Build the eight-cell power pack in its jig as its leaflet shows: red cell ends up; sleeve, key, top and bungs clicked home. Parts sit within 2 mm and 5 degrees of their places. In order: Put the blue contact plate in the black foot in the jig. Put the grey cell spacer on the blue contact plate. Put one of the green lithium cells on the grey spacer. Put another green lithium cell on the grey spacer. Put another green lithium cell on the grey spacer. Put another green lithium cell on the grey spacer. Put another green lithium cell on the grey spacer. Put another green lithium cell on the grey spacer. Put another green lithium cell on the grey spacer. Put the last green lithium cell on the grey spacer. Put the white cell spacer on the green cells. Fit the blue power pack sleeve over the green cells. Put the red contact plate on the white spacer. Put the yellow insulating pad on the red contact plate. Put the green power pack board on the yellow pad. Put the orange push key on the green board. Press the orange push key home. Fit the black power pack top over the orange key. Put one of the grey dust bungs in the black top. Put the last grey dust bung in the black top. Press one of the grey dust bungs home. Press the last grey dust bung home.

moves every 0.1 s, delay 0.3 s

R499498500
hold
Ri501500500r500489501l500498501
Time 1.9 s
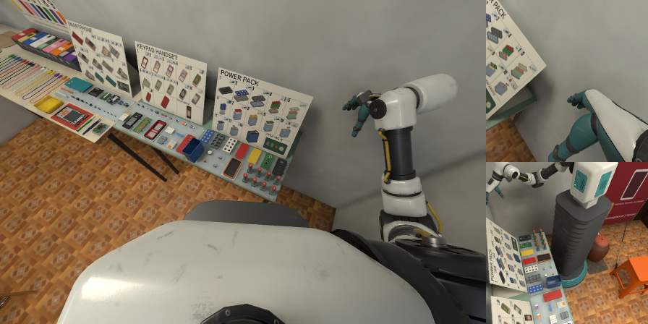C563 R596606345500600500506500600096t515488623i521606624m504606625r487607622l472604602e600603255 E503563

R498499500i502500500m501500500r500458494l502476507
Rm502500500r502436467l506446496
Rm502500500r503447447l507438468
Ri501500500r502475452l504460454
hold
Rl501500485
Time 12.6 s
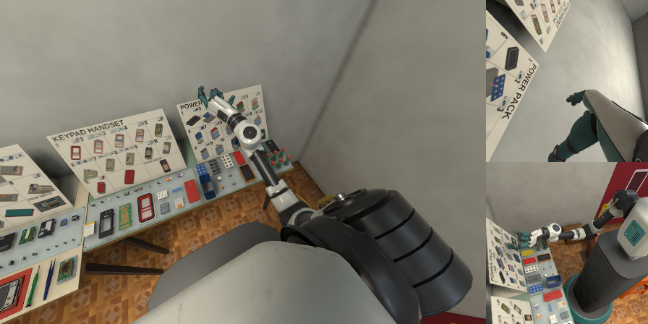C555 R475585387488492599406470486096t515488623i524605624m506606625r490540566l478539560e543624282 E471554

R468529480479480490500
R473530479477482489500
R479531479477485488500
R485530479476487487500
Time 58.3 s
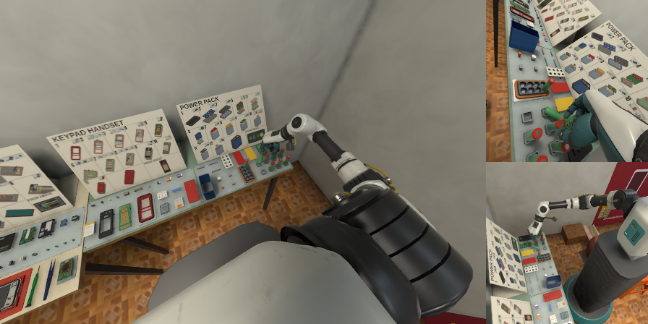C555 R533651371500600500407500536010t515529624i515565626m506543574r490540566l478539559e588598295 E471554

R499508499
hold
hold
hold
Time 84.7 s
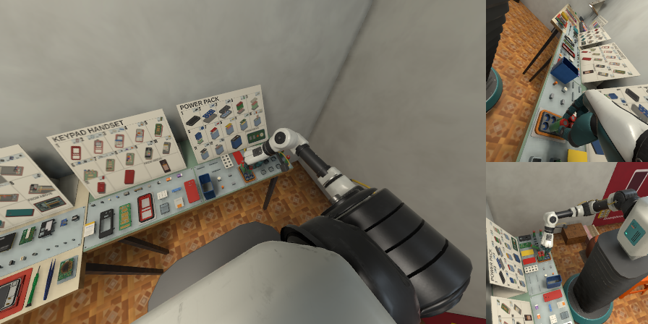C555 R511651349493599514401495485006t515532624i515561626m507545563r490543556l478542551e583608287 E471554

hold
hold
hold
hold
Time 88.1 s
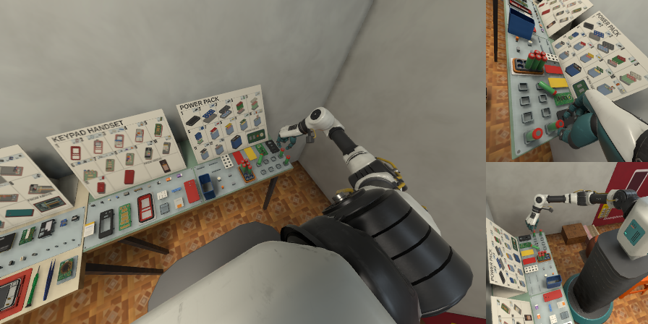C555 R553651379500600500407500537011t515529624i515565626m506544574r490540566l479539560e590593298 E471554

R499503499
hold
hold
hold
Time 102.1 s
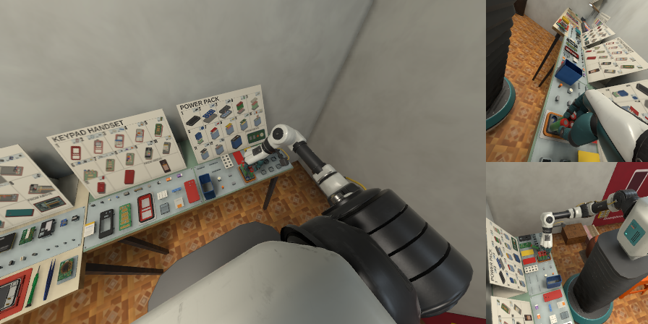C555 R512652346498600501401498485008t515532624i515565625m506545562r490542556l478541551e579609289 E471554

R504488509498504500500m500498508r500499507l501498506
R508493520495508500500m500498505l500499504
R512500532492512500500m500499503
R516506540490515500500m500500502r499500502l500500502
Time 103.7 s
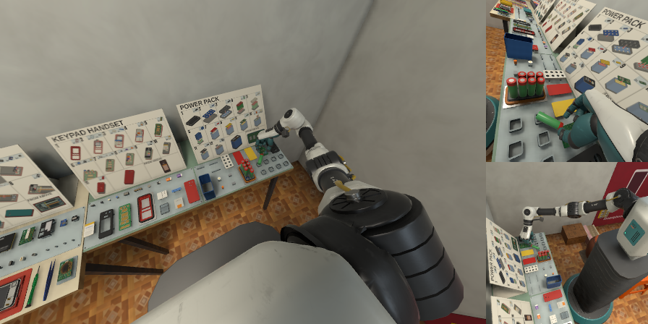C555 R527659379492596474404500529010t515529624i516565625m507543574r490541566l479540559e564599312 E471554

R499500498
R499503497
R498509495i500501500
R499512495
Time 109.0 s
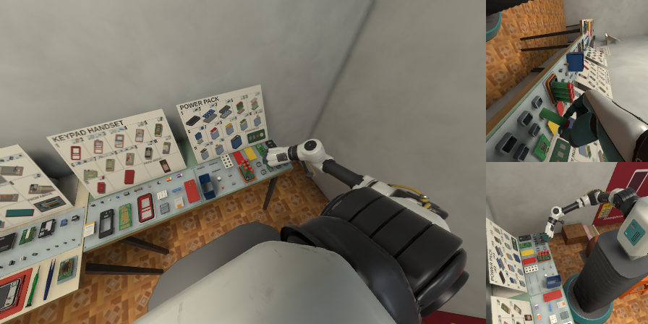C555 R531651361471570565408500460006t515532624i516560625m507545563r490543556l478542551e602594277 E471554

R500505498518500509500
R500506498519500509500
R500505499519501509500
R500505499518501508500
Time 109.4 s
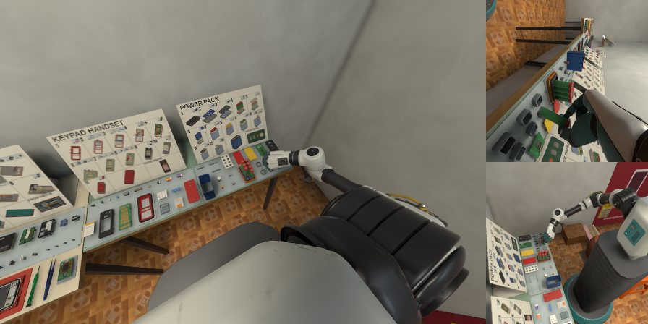C555 R530652361466557575409499460006t516532624i516560625m507545563r490543556l478542551e601597272 E471554

R499505499516501507500
R499506500511500504500
R498506500507500502500
R499507500503500501500
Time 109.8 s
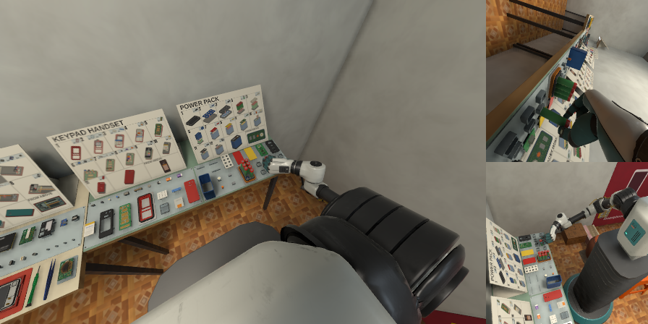C555 R531653361461534586408497460006t516532624i516560625m507545563r490543556l478542551e596605264 E471554

R498509500
R499507500
R499504500
hold
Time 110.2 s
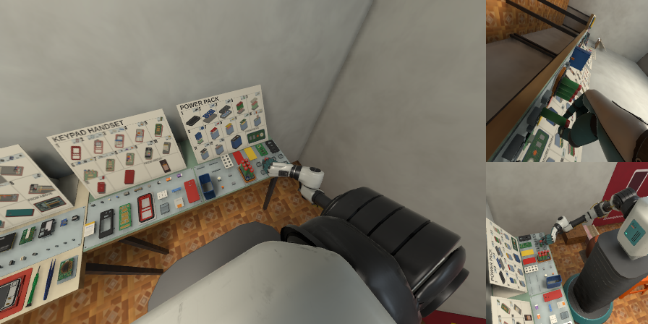C555 R530656361461525589408498460006t516532624i516560625m507545563r490543556l478542551e591610261 E471554

hold
R499499500
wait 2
Rt500506499i501495499
Rt501500500i500499500
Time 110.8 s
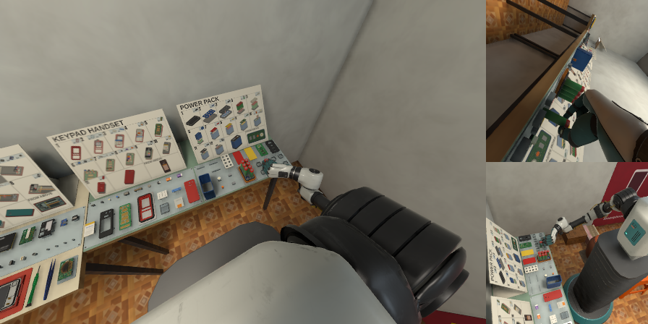C555 R530658361461525589408498460006t516532624i516560625m507545563r490543556l478542551e589611261 E471554

Rt500498500i500502500
Rt500496500i499504500
Rt500496500i500504500
Rt500497500i500503500
Ri500502500m500498503r500498503l500499503
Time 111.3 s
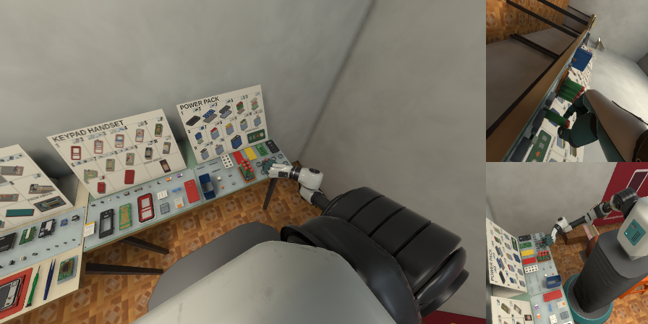C555 R530658361461525589408498460009t515530625i515562625m507545563r490543556l478542551e589611261 E471554

Rm500499503r500499503
Rm499499508r500498507l501498506
Ri500501500r500500504l500499504
R499498500m500500504r500499503l500500503
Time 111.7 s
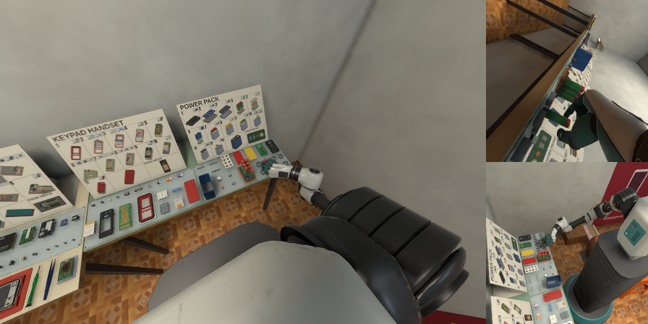C555 R530658361461525589408498460013t515527624i515566626m507544564r490542557l478541552e589611261 E471554

R499495500m500500502r500500502l500500502
R499492500m500500502r500500502
R499489500r500500502
R498487500496502500500m500500502r500500502l501500501
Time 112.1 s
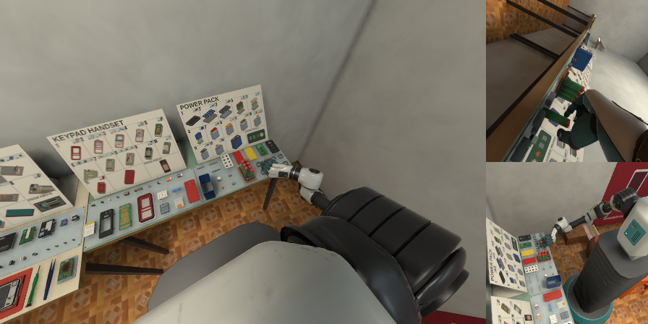C555 R530658361461525589408498460014t515527624i515567626m506544570r490541562l478540557e589611261 E471554

R498485500490505499500m500500502l501500501
R498487500485507499500m500500502r500499501
R497490500483508499500r500499501l500499501
R497493501482509500500
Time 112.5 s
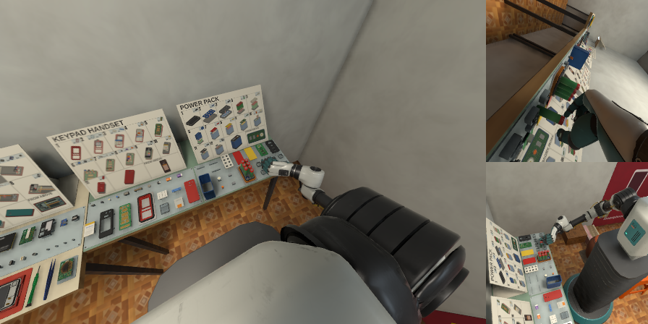C555 R530654361462528588408496461014t515527624i515567626m506543573r490541565l478540558e592609261 E471554

R497494501482509499500
R497495501481509499500
R497495501481509499500
R497495502481509500500
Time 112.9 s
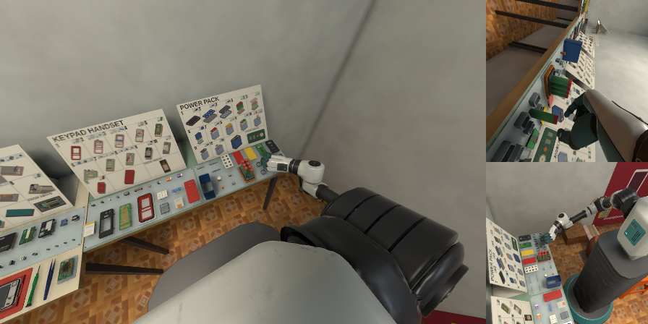C555 R530651362472548583404490474014t515527624i515567626m506543574r490540566l478539560e597603263 E471554

R497495502482509500500
R497496502482509500500
R498496502481509500500
R498496502481509500500
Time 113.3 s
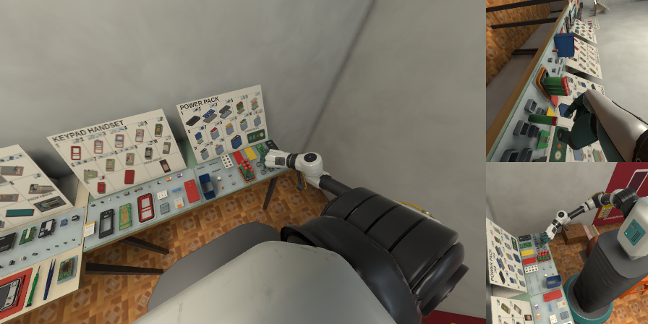C555 R530651362482567572402486488014t515527624i515567626m506543574r490540566l478539560e601598268 E471554

R498496502481509499500
R497497502481509499500
R498497503481509500500
R498497503481509500500
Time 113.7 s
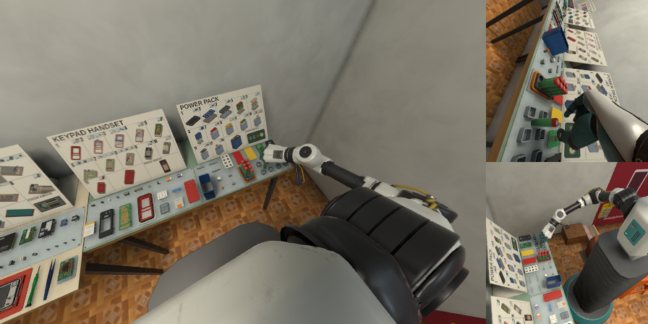C555 R530650362490583556401485503014t515527624i515567626m506543574r490540566l478539560e603592276 E471554

R498497503481509499500
R498498502481509499500
R498498502482509499500
R499498502482509499500
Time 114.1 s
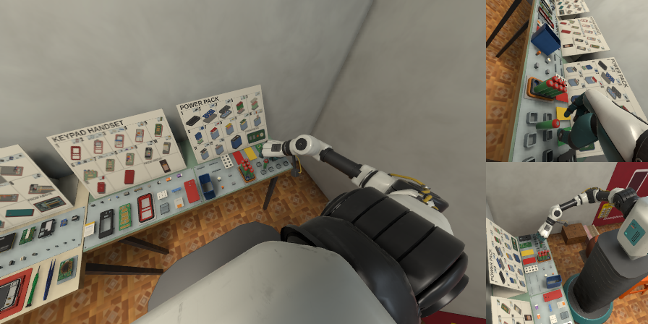C555 R530650362495594534402489518014t515527624i515567626m506543574r490540566l478539560e602591282 E471554

R498498503482509499500
R499498502485507500500
R498499501492504500500
hold
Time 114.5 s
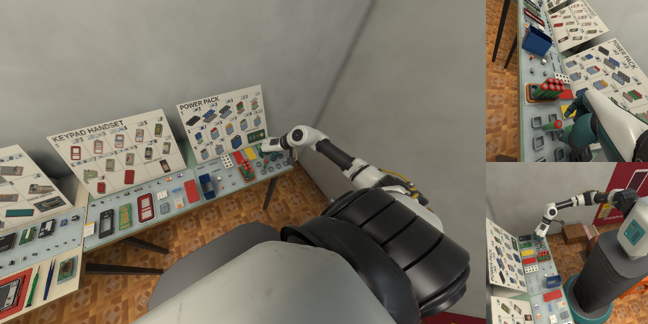C555 R530650362499599511405496532014t515527624i515567626m506543574r490540566l478539560e597594287 E471554

R499498499
R499498499500500500500
R500499499
R499505499
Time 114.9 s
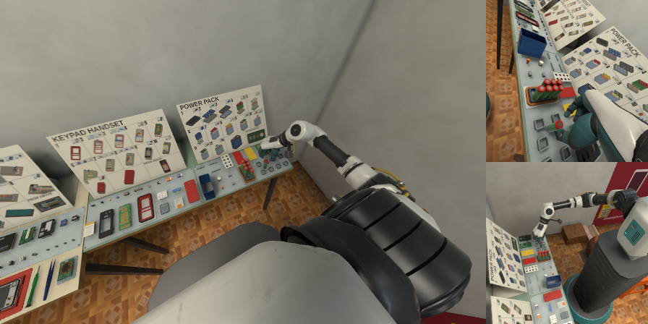C555 R530650362500600500407500537014t515527624i515567626m506543574r490540566l478539560e593596290 E471554

R500510498
R499511498
R500508499
R499504500
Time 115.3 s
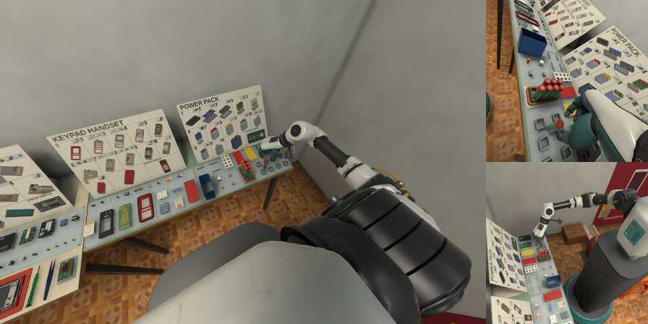C555 R530652362500600500407500537014t515527624i515567626m506543574r490540566l478539560e593597290 E471554

hold
hold
hold
Rt500505500i500494500
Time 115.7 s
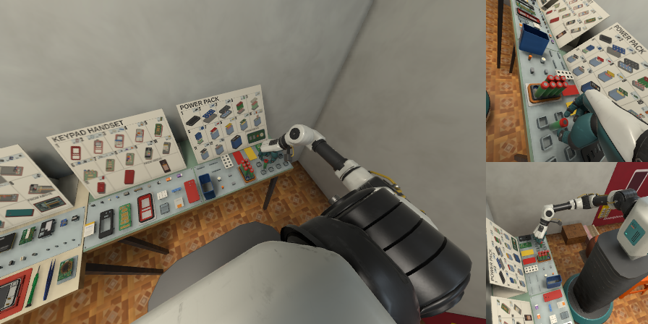C555 R530655362500600500407500537014t515527624i515567626m506543574r490540566l478539560e592599289 E471554

hold
Rt500505500i500494500
Rt500505500i501494500
Rt500501499i501497499
Rt500506498i501493498m500500499r500500499l501501499
Rt500509497i501491496m500500497r500500497l501501497
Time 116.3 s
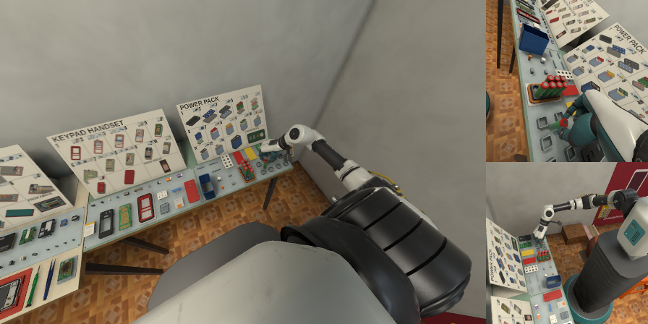C555 R530655362500600500407500537007t515531625i515562626m506543574r490540566l478539560e592599289 E471554

Ri501492497
R499498499t501509498m500500497r500500497
R499496499m500500497r500500497l501500498
R499490499m500500497l501500498
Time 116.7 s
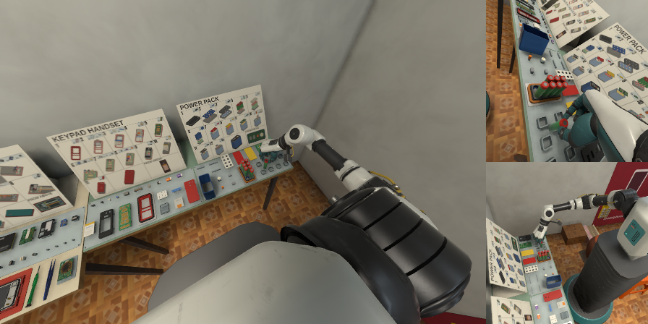C555 R530655362500600500407500537006t515531624i516560625m506544573r490540565l479539559e592599289 E471554

R499481499i501492498m500500497r500500497l500500498
R495475494m500500497r500500497l500500498
R489475483
R482475471t502509498m500500497r500501497l500501498
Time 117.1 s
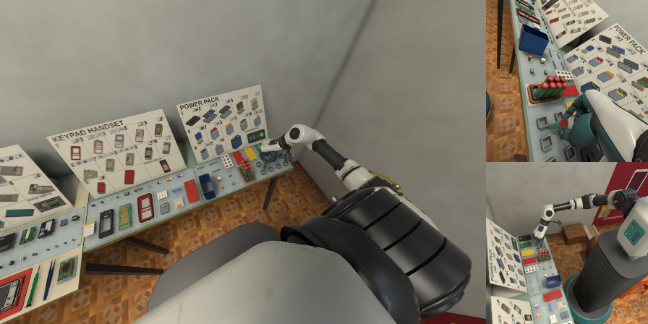C555 R530654362500600500407500537005t515532624i516560625m506544569r490540562l479540556e592598289 E471554

R477473463501500500500
R474477460m500500497l500501498
R475489461
R477506468500500501500m500501498r500501499l500501499
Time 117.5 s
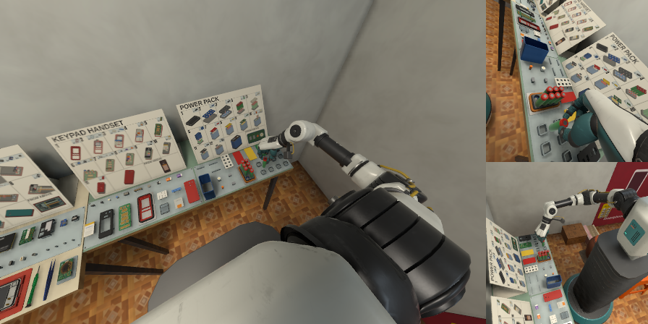C555 R526645356500600500407500537005t515532624i516561625m507544566r490540559l479540553e598592289 E471554

R481522479501500501500
R481526488504500502500
R479518494508500504500r500502499
R481507498511500505500
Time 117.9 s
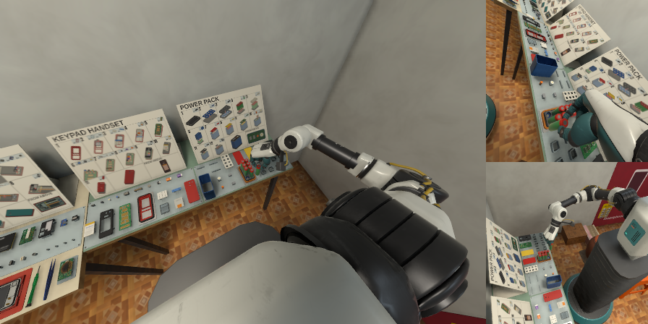C555 R517641342500600502407499537005t516532624i516561625m507544563r490541557l478541552e602588287 E471554

R487502503512500505500
R494501504509500504500
hold
R499499501502500501500
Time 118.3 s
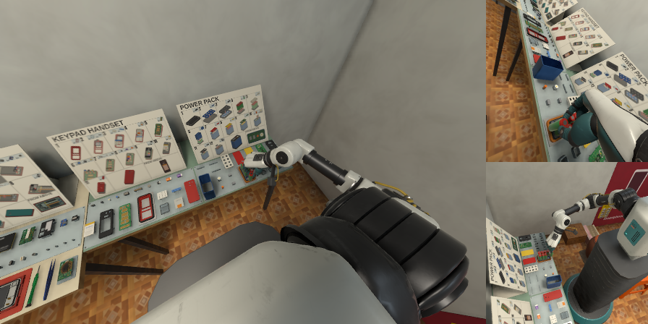C555 R510648339495599511407491536006t516532624i516561625m507545563r490543556l478542551e596600279 E471554

hold
hold
R498501501
R498503503501500499500
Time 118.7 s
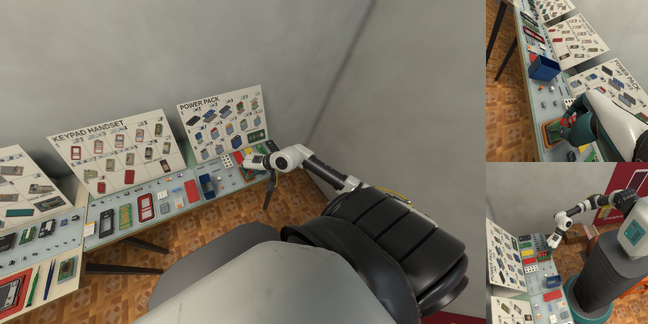C555 R509649341492598519408485536006t516532624i516561625m507545563r490543556l478542551e596600277 E471554

R498504503
R499503501
R500502499
hold
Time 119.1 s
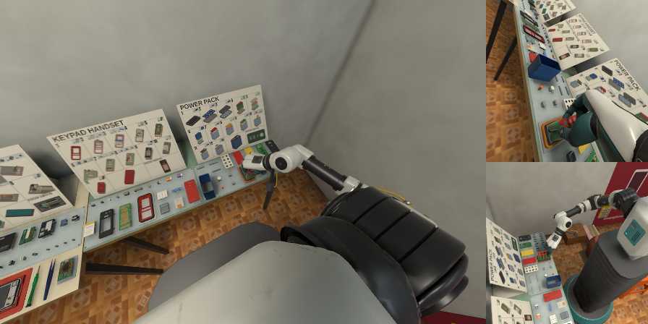C555 R509650342492598520408485535006t516532624i516561625m507545563r490543556l478542551e596601277 E471554

R498500502496500498500
R496500506491500495500
R494500509487500494500
R495500509487500494500
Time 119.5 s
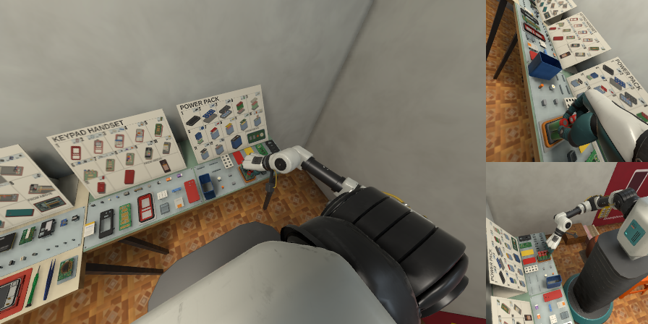C555 R509651342492598520408485535006t516532624i516561625m507545563r490543556l478542551e595602276 E471554

R496500507491500496500
R497500503495500498500
R498500500498500499500
hold
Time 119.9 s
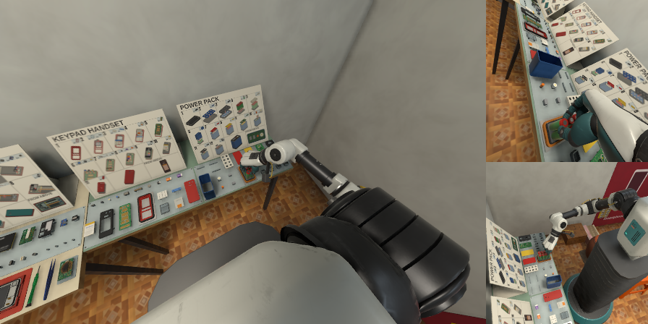C555 R508652344499600506407497537006t516532624i516561625m507545563r490543556l478542551e587607281 E471554

hold
hold
Rt500504499i500496499
R500499500t501500500i500499500
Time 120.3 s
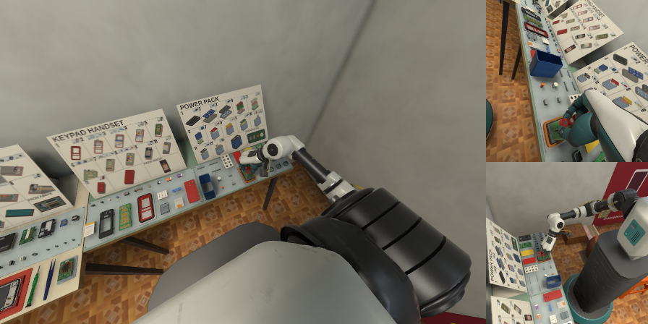C555 R507652345501600501407500537006t516532624i516561625m507545563r490543556l478542551e584609282 E471554

Rt500498500i500502500
Rt500497500i500503500
R499497500
R499494500
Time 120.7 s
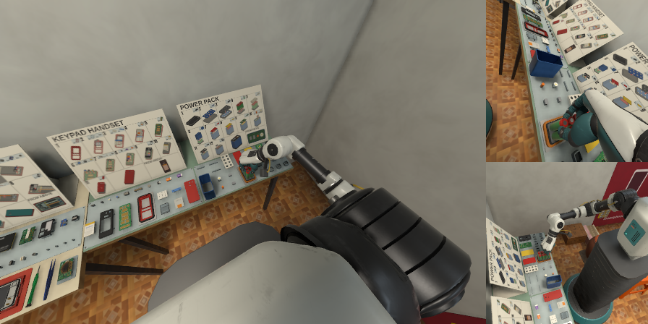C555 R507652345501600501407500537007t516531625i515562626m507545563r490543556l478542551e585609282 E471554

R499490499i500501500m500499505r500498504l501498502
R499488499m500499504l501498503
R499487499m500499508r500498507l501498506
R499488500t499500500l500499505
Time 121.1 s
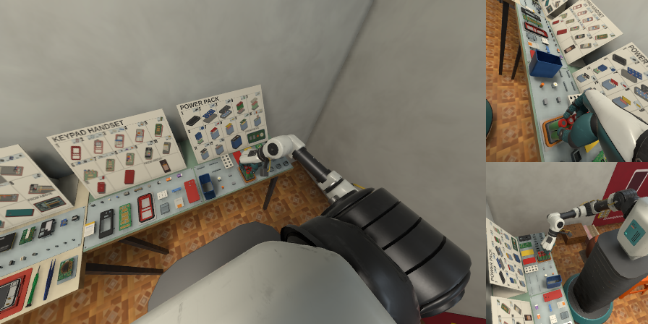C555 R507651345501600501407500537011t516529625i515564626m507545563r490543556l478542551e585608283 E471554

Rr500500503
Rm500500502r500500502l500500502
Rm499500502r500500502l500500502
hold
